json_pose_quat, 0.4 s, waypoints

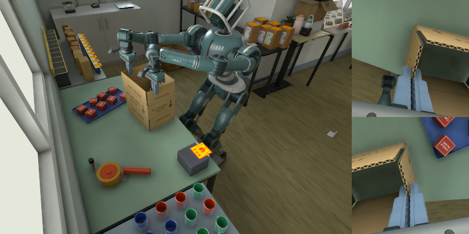R 589 -193 271, 1 -1 -100, -1 -100 1, 3. L 586 68 270, 1 1 -100, 0 -100 -1, 2. Base. Camera 1061 820 880, -47 -58 -66, -78 62 1
{"right": {"position": [0.589, -0.193, 0.271], "rotation": [0.007, 1.000, -0.004, 0.003], "gripper": 0.003}, "left": {"position": [0.586, 0.068, 0.270], "rotation": [0.005, -1.000, 0.002, -0.005], "gripper": 0.002}, "base": [0.000, 0.000, 0.000]}

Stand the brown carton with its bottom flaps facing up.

{"right": {"position": [0.589, -0.191, 0.263], "rotation": [0.000, 1.000, -0.004, 0.001], "gripper": 0.000}, "left": {"position": [0.587, 0.067, 0.261], "rotation": [0.003, -1.000, -0.001, -0.007], "gripper": 0.000}}
